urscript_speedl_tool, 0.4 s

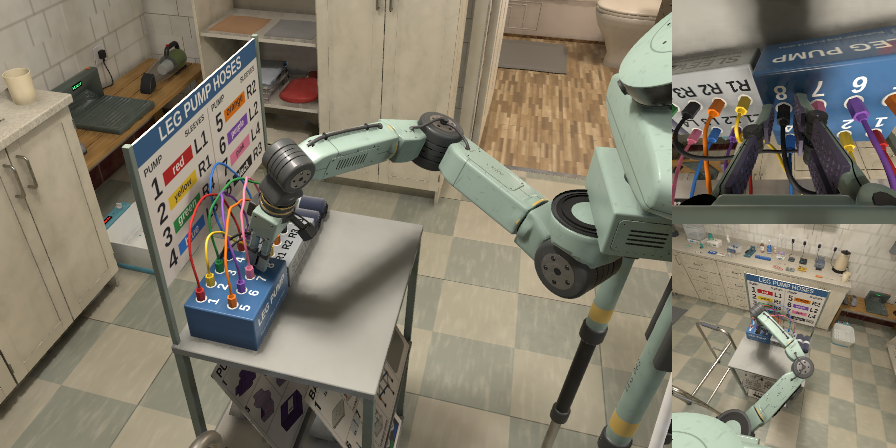R -152 746 884, -28 94 18, -43 4 -90, 22. Camera 858, 0 60 80, 100 1 0

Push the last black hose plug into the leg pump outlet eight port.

speedl(in_tool([0.010, -0.002, -0.013, 0.00, 0.00, 0.00]), a=5)
rq_move(209)
